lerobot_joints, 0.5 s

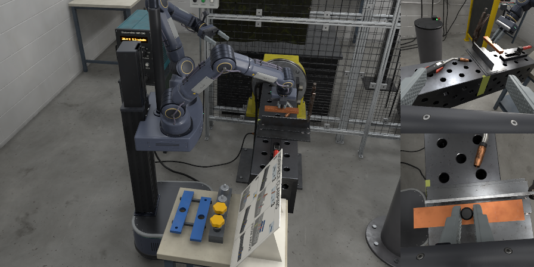R joints -2 40 8 80 5 56 102, 561 -75 259, 7 49 -87, 99 -14 0, 16. L joints 32 -24 -34 123 48 85 65, 263 339 426, 76 -57 -30, -58 -81 6, 110. Torso joints 520. Base. Camera 277 -1718 1177, -5 83 -55, 100 5 -2
{"right_j1.pos": -1.9, "right_j2.pos": 39.7, "right_j3.pos": 7.7, "right_j4.pos": 79.7, "right_j5.pos": 4.7, "right_j6.pos": 55.7, "right_j7.pos": 102.4, "right_grip.pos": 14, "left_j1.pos": 32.2, "left_j2.pos": -24.2, "left_j3.pos": -34.2, "left_j4.pos": 122.8, "left_j5.pos": 48.4, "left_j6.pos": 84.9, "left_j7.pos": 64.5, "left_grip.pos": 100, "t1.pos": 520.3, "forward.pos": 0.0, "left.pos": 0.0, "turn_left.pos": 0.0}

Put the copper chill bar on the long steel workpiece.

{"right_j1.pos": -1.2, "right_j2.pos": 41.0, "right_j3.pos": 7.7, "right_j4.pos": 81.7, "right_j5.pos": 5.0, "right_j6.pos": 52.4, "right_j7.pos": 101.2, "right_grip.pos": 0, "left_j1.pos": 32.1, "left_j2.pos": -24.1, "left_j3.pos": -34.2, "left_j4.pos": 122.8, "left_j5.pos": 48.4, "left_j6.pos": 84.9, "left_j7.pos": 64.5, "left_grip.pos": 100, "t1.pos": 520.5, "forward.pos": 0.2, "left.pos": 0.1, "turn_left.pos": 0.0}
